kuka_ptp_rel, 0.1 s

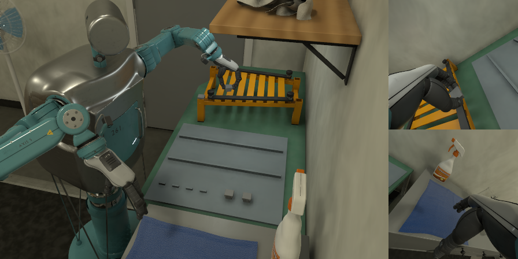R joints 141 86 -100 139 81 -91 63, 401 -340 263, 0 0 -100, 98 -21 0, 96, tips 15 -12 123, 21 106 124, 4 106 125. L joints 120 100 -91 141 67 -89 66, 384 420 203, 1 0 -100, -88 -47 -1, 24, tips 16 -28 124, 23 -67 125, 7 -67 125. Torso joints 236. Base. Camera 792 -781 852, -35 75 -57, 91 42 -1

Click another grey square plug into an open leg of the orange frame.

R: PTP_REL {A1 0.27, A2 -0.10, A3 0.26, A4 -0.11, A5 0.34, A6 -0.26, A7 -0.05}
L: PTP_REL {A1 1.14, A2 2.80, A3 0.06, A4 -0.49, A5 -0.41, A6 -1.59, A7 -0.08}
L: GRIP(9.4)
SET_torso({t1 -1.8})
